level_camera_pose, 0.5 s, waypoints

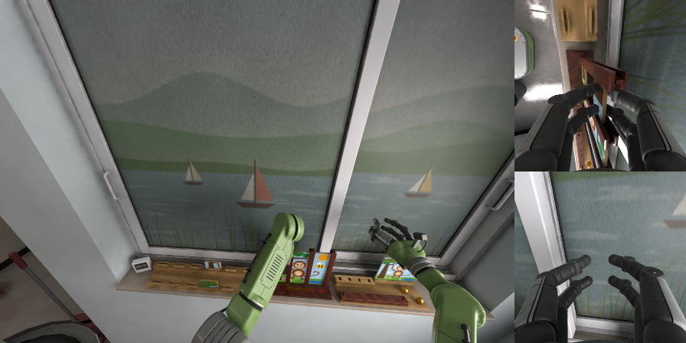R 451 460 471, -5 0 100, 100 0 5, 25, tips 19 -21 146, 18 20 146, -18 20 146, -18 -20 147. L 97 615 466, 3 94 33, 8 -33 94, 2, tips 19 11 147, 18 -8 146, -18 -8 146, -18 10 147. Base. Camera 1725, 0 45 89, 100 0 0
R613615368495500600600500505025t500500500i500500500m500500500r500500500 L524654366503594533508467594002t500500500i500500500m500500500r500500500 B500500500

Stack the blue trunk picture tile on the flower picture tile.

R613615368495500600600500505024 L524666366504584554507446584000t500495498i500503499m500504499r500491497
